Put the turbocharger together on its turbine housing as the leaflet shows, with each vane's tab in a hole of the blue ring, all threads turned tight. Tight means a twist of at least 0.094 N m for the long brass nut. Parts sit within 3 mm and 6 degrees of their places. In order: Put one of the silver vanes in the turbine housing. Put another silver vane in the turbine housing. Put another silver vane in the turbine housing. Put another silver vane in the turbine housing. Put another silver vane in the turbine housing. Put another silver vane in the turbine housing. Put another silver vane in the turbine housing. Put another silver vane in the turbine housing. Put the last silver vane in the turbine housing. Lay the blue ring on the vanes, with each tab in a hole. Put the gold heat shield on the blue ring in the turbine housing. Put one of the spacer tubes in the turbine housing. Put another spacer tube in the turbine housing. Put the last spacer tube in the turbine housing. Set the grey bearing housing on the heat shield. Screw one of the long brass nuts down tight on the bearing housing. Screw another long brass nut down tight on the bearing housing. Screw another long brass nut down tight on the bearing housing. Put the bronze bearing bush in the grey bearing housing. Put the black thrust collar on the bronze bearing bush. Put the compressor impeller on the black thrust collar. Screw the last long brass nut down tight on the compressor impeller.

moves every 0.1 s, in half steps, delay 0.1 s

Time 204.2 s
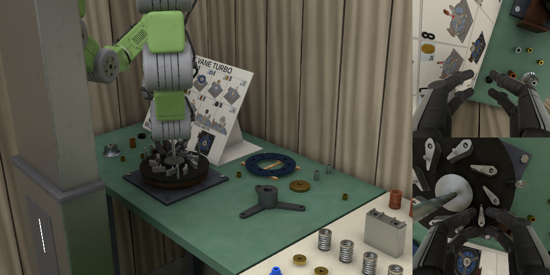C523 R467678634500600500413500549014t519485646i518515646m482514646r482486646e473624557 L454658695500600500442500418025t519521647i518480647m482479647r482521647e419609628

R510448497t500488500i500512500m500512500r500487500
R538428499t500484500i500516500m500517500r500483500
R570430500t500487500i500513500m500514500r500486500
R604452501
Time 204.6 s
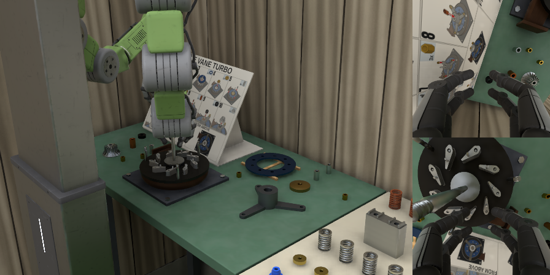C523 R474666634499600501413499549044t519470646i518529646m482530646r482471646e475621559 L454658695500600500442500418025t519521647i518480647m482479647r482521647e419609628

R624478499498502498500
R634494493498506498500
R633496487500512498500 L500498498
R633498481500516498500
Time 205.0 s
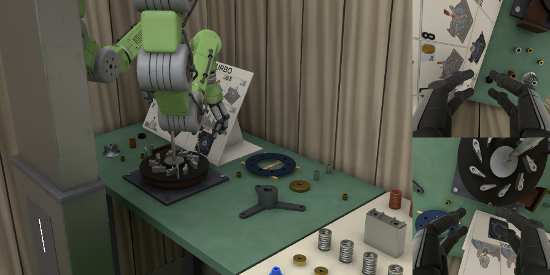C523 R500663633499600500415499553050t519467646i518533646m482533646r482467646e481620561 L454658695500600500442500419025t519521647i518480647m482479647r482521647e419609628

R632500475500520498500
R632500471500524498500
R632504469500526498500
R628516469500526498500
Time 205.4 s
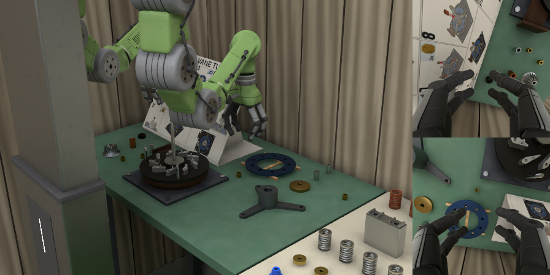C523 R527663628499600500425499566050t519467646i518533646m482533646r482467646e490618563 L454658695500600500442500418025t519521647i518480647m482479647r482521647e419609628

R620536470500524498500e545490510
R594566476500520496500
R567586482500514496500
R533582489502508498500
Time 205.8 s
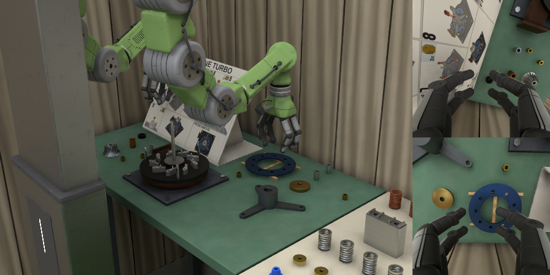C523 R547676623499600499435500576050t519467646i518533646m482533646r482467646e498617565 L454658695500600500442500419025t519521647i518480647m482479647r482521647e419609628

R512560495
R500534498
hold
hold
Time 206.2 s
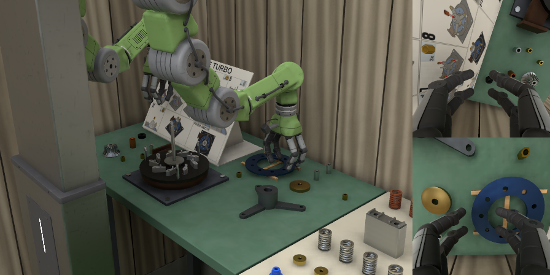C523 R549684623499600500436499577050t519467646i518533646m482533646r482467646e498618565 L454658695500600500442500418025t519521647i518480647m482479647r482521647e419609628

hold
R502512498
R502526498
R500530498
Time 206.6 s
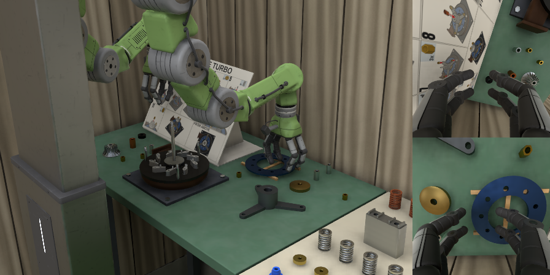C523 R549687623500600500436500577050t519467646i518533646m482533646r482467646e498618565 L454658695500600500442500418025t519521647i518480647m482479647r482521647e419609628

R498526498
R498516498
hold
hold
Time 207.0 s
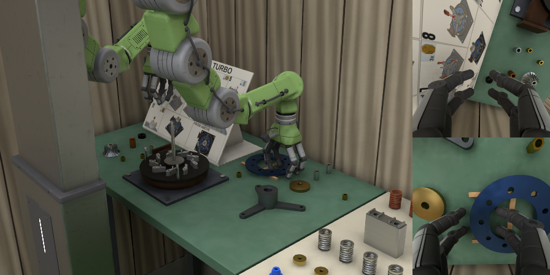C523 R549691623500600500436500577050t519467646i518533646m482533646r482467646e498619565 L454658695500600500442500418025t519521647i518480647m482479647r482521647e419609628

hold
Rt500505500i500495500m500495500r500505500
Rt500511500i500489500m500489500r500511500
Rt500512500i500488500m500488500r500511500
Rt500510500i500490500m500490500r500511500
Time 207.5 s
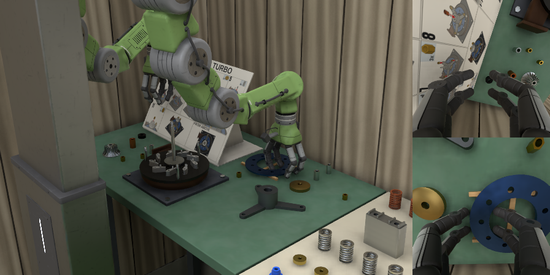C523 R549690623500600500436500577034t519475647i518525647m482525647r482475646e498619565 L454658695500600500442500418025t519521647i518480647m482479647r482521647e419609628

Rt500508497i500487496m500487496r500512497
Rt500522490i500468485m500468485r500531486
Rt500533481i500453470m500454471r500545472
Rt499534482m500454472r500546472
Rr500545472
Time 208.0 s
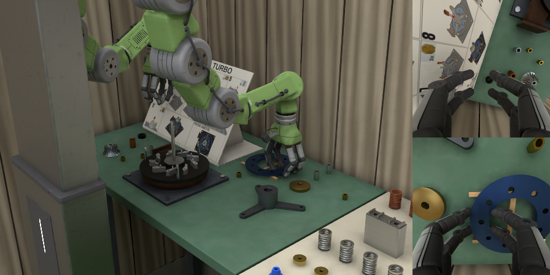C523 R549691623500600500436500577029t519478645i518523646m482522646r482478646e498619565 L454658695500600500442500418025t519521647i518480647m482479647r482521647e419609628

Rt499532483r500544473
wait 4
R500496500
hold
hold
hold
R498470498
R498442498
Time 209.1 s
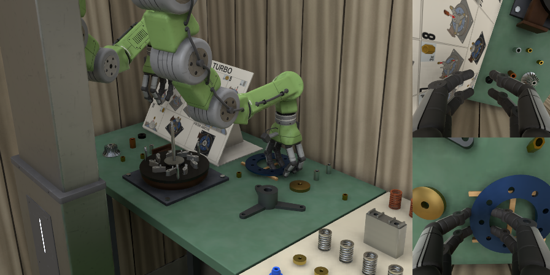C523 R549690623500600500436500576029t519478645i518523646m482523646r482478645e498619565 L454658695500600500442500418025t519521647i518480647m482479647r482521647e419609628

R496410498500498500500
R490388495500494500500
R479374492500486500500
R467372487500476502500
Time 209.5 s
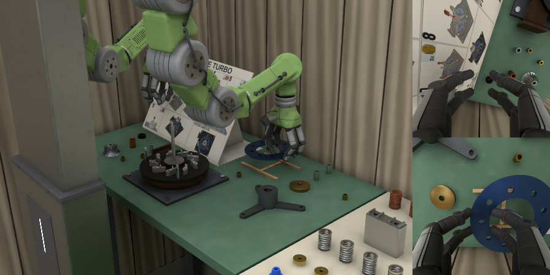C523 R548671622501600500433501575029t519478645i518523646m482523646r482478645e497617564 L454658695500600500442500418025t519521647i518480647m482479647r482521647e419609628

R446382483500460502500
R428398476500446502500
R405428468498428502500
R387452466498414504500
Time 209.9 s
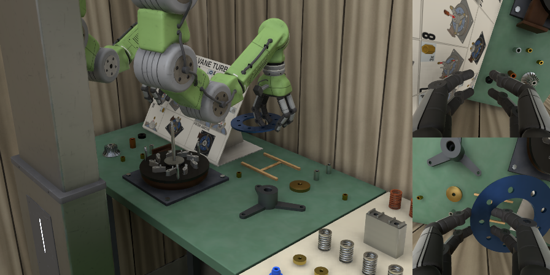C523 R537649619502600501414501551029t519478645i518523646m482523646r482478645e489612559 L454658695500600500442500418025t519521647i518480647m482479647r482521647e419609628

R377470472498406504500
R374476485498404502500
R376480503498402502500
R377482521498402504500
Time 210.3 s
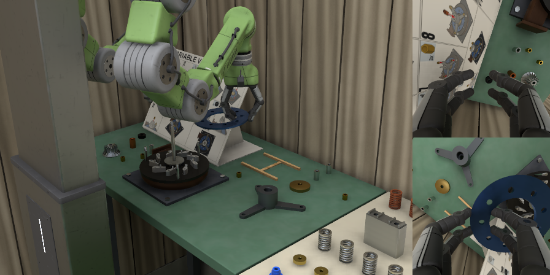C523 R512643614502600500401502487029t519478645i518523646m482523646r482478645e479607548 L454658695500600500442500418025t519521647i518480647m482479647r482521647e419609628

R381484538498402504500
R384484552498404504500
R390486556498410504500
R400492553500418504500
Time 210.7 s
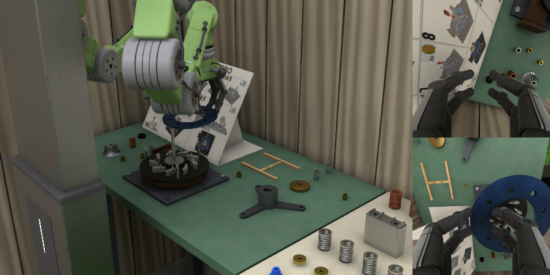C523 R488641623501600500432501427029t519478645i518523646m482523646r482478645e476603552 L454658695500600500442500418025t519521647i518480647m482479647r482521647e419609628

R425504539500438504500
R452514524500460502500
R477512510500482502500
hold
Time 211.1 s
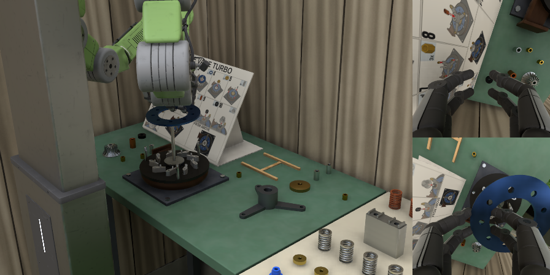C523 R475643631501600500464500407029t519478645i518523646m482523646r482478645e475603557 L454658695500600500442500418025t519521647i518480647m482479647r482521647e419609628

R500496496500498502500
R500496496
hold
hold
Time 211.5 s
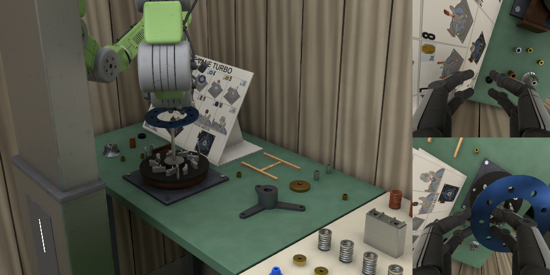C523 R475643631500600501466501406029t519478645i518523646m482523646r482478645e475603557 L454658695500600500442500418025t519521647i518480647m482479647r482521647e419609628

R498498498498500502500
R498508498494500503500
R500526500490500503500
R500552500490500503500
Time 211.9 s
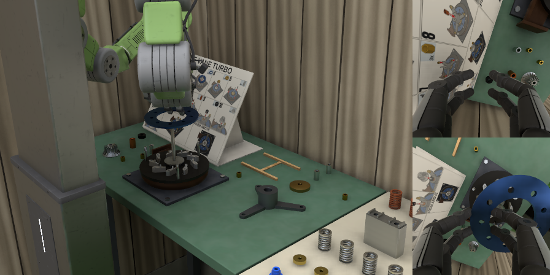C523 R474645631499600498466497406029t519478645i518523646m482523646r482478645e475604559 L454658695500600500442500418025t519521647i518480647m482479647r482521647e419609628

R500578498
R500592498
R500596496
R498584496t500531484i500453470m500454472r500543475
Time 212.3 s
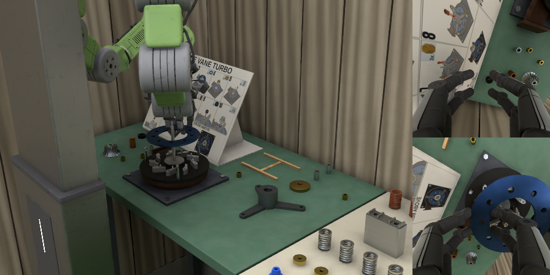C523 R474664632499600495466495406029t519478645i518523646m482523646r482478645e475612558 L454658695500600500442500418025t519521647i518480647m482479647r482521647e419609628

R498564496
R500536498
R500514496
hold
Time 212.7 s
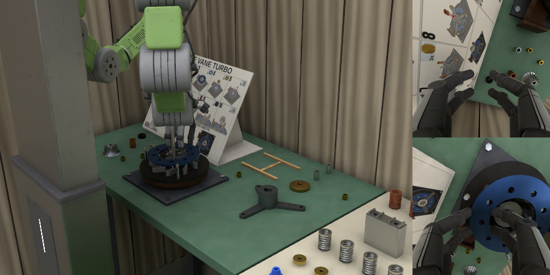C523 R474673632499600495466495406029t519478645i518523646m482523646r482478645e475615557 L454658695500600500442500418025t519521647i518480647m482479647r482521647e419609628

hold
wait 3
R500498498
hold
hold
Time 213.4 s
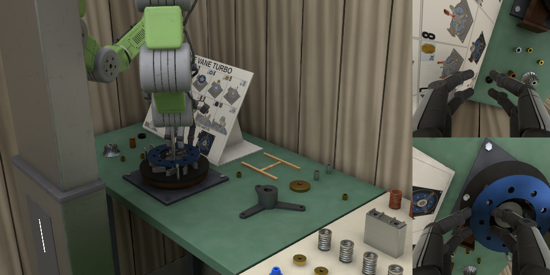C523 R474674631499600496466495406029t519478645i518523646m482523646r482478645e475615557 L454658695500600500442500418025t519521647i518480647m482479647r482521647e419609628

R500496496
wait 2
R500500498
R500504498
R500506498
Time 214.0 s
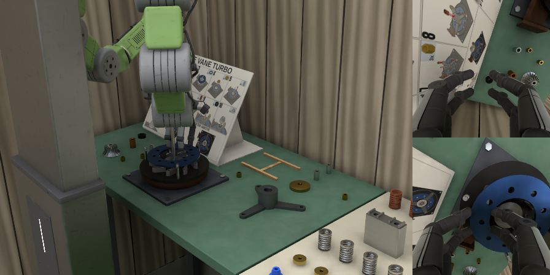C523 R474674631499600496466495406029t519478645i518523646m482523646r482478645e475616557 L454658695500600500442500418025t519521647i518480647m482479647r482521647e419609628

R500504498
R500502496
R500502496
R500504496
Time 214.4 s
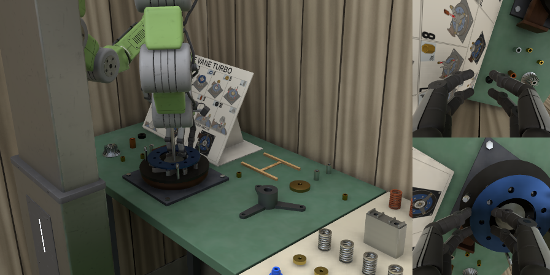C523 R474676631499600496466495406029t519478645i518523646m482523646r482478645e475616557 L454658695500600500442500418025t519521647i518480647m482479647r482521647e419609628

R500504498498500500500
R500502498
R500500498
hold
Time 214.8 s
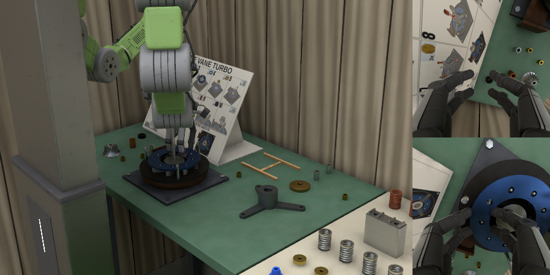C523 R474677631499600495466495406029t519478645i518523646m482523646r482478645e475616557 L454658695500600500442500418025t519521647i518480647m482479647r482521647e419609628

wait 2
R500500496t499517494i500473489m500474490r500525491
Rt500499500i500499500m500499500r500501500
Ri500501500m500501500r500499500
Rt500499500i500501500m500501500r500499500
Rt500499500i500501500m500501500r500499500
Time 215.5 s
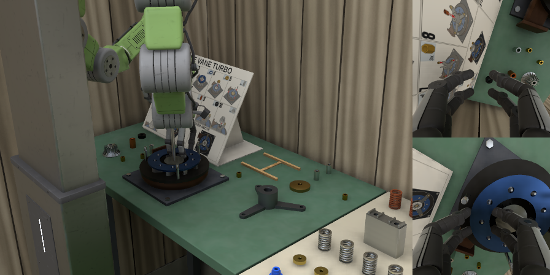C523 R474677631499600495466495406033t519476646i518525647m482525646r482475646e475616557 L454658695500600500442500418025t519521647i518480647m482479647r482521647e419609628

Rt500499500i500502500m500502500r500499500
Rt500499500
hold
Ri500503500m500503500
hold
Ri500504500
Rm500504500
Ri500504500
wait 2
Ri500505501m500504501
hold
Rm500505501
Ri500505501
hold
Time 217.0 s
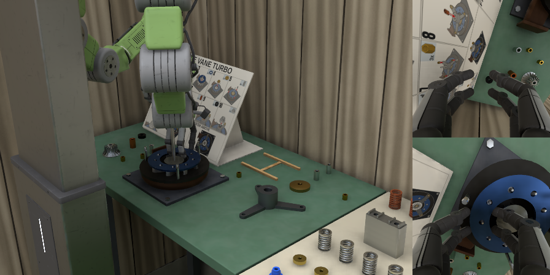C523 R474677632499600495466495406036t519474646i518526646m482526646r482474646e475616557 L454658695500600500442500418025t519521647i518480647m482479647r482521647e419609628

Ri500505501
Rm500505501
Ri500506501
R499488494t500496500i500511501m500510501r500496500 L505494494
R499466494t499489501i500519501m500518501r500489501 L519484484
R512444499500498498500t499485501i500525500m500523500r500485501 L532470475
R541432509501496490500i500514500m500511500 L545460468
R572438516500494482500i500502500m500502500r500493500 L549458468
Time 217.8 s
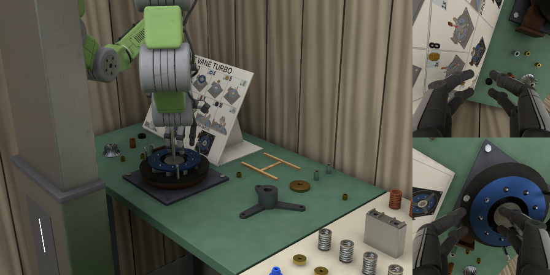C523 R476669632500600495466495406068t519462647i518546647m482544647r482463647e475613559 L458654692500600500442500418025t519521647i518480647m482479647r482521647e420607627

R603466511500490474500i500495500 L544466472
R618488500499488466500t500499500m500499500 L532476479
R623498479498488458500r500499500 L517486488
R617500460498488452500 L503494494
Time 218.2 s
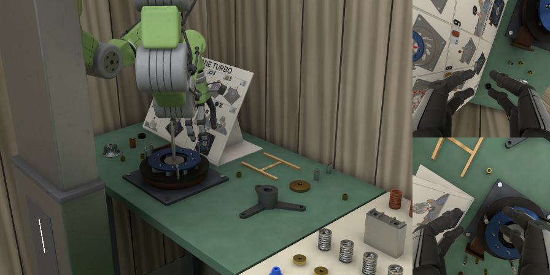C523 R498663633520598495472501404069t518458647i518544647m482543647r482458647e477611559 L467648688500600500442500418025t519521647i518480647m482479647r482521647e422605628

R608500447498488448500i500499500
R603502437495488446500
R603502435495488446500
R603504435493488446500
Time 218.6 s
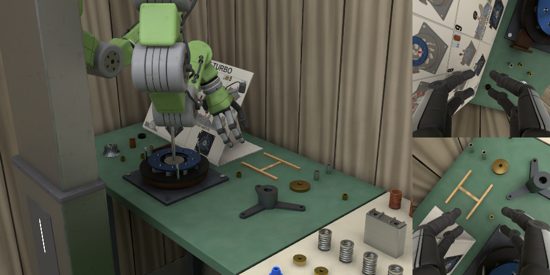C523 R521663622552585496481507402069t518458647i518543647m482543647r482458647e476615547 L466648687500600500442500418025t519521647i518480647m482479647r482521647e422605628

R603504435491488447500
R603508433489488447500
R603520433489488447500
R593540440490488451500
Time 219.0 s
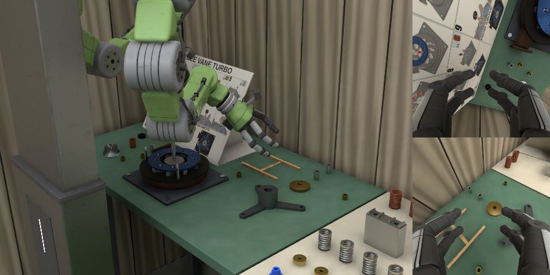C523 R544664609579561496491505400069t518458647i518543647m482543647r482458647e474618536 L467648687500600500442500418025t519521647i518480647m482479647r482521647e422605628

R572566452491488461500
R547580468494490472500
R523574482
R505554494499498494500
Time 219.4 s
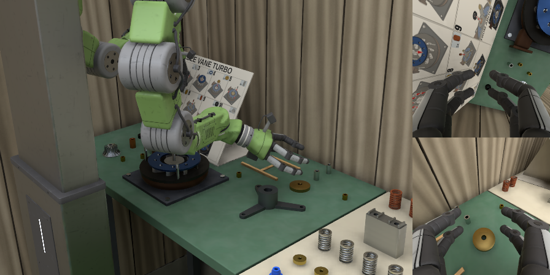C523 R558676600591540499499500400069t518458647i518543647m482543647r482458647e474622536 L467648687500600500442500418025t519521647i518480647m482479647r482521647e422605628

R500526498
hold
hold
hold
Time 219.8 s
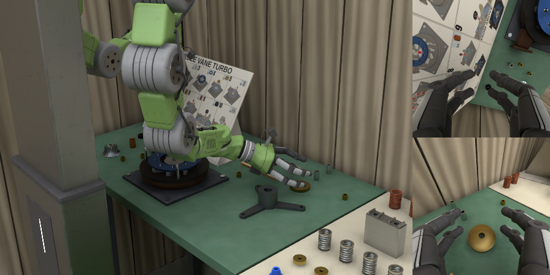C523 R558681600592539499499500400069t518458647i518543647m482543647r482458647e474623537 L467648687500600500442500418025t519521647i518480647m482479647r482521647e422605628

hold
R498514498
R498526498
R498530498
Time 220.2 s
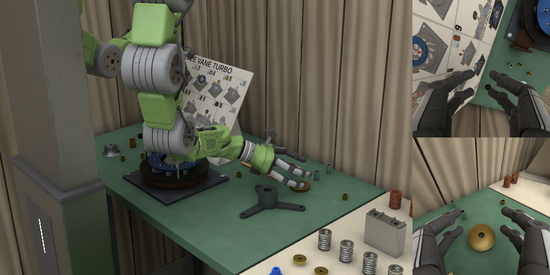C523 R558683600592539499499500400069t518458647i518543647m482543647r482458647e474623538 L467648687500600500442500418025t519521647i518480647m482479647r482521647e422605628

R498526500
R498518498
R498506498
hold
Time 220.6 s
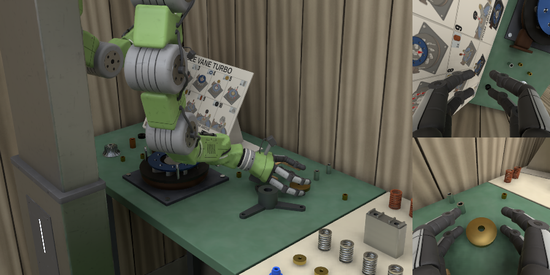C523 R558688600592539499499500400069t518458647i518543647m482543647r482458647e475624540 L467648687500600500442500418025t519521647i518480647m482479647r482521647e422605628

Rm500499500
Rt500503500i500497500m500497500r500503500
Rt500508500i500492500m500492500r500508500
Rt500512500i500488500m500488500r500512500
Rt500505500i500489500m500488500
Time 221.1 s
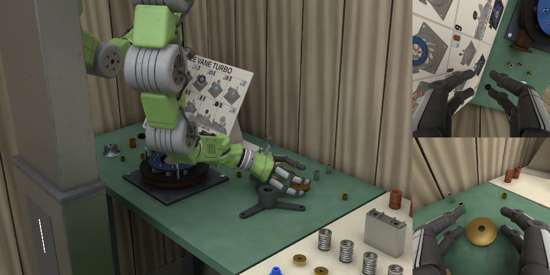C523 R558688600592539499499500400059t518463647i518538647m482541647r482461647e475624539 L467648687500600500442500418025t519521647i518480647m482479647r482521647e422605628

Rt500505500i500495500m500494500r500505500
Rt500502499i500498499m500497499r500503499
Rt500509498i500491497m500488497r500512497
Rt500514496i500481494m500478494r500522494
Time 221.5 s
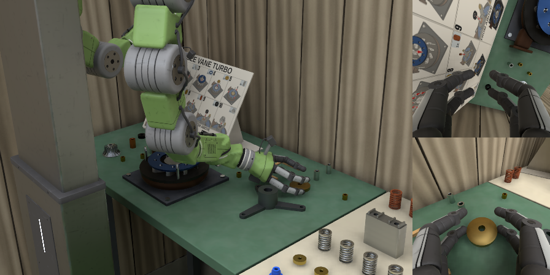C523 R558688600592539499499500400044t518470646i518530646m482536647r482465647e475624540 L467648687500600500442500418025t519521647i518480647m482479647r482521647e422605628

Rt500517495i500476493m500471492r500529492
Rt500510497i500485496m500474494r500526493
Rt500488504i500515505m500494501r500505501
Rm500493501r500506501
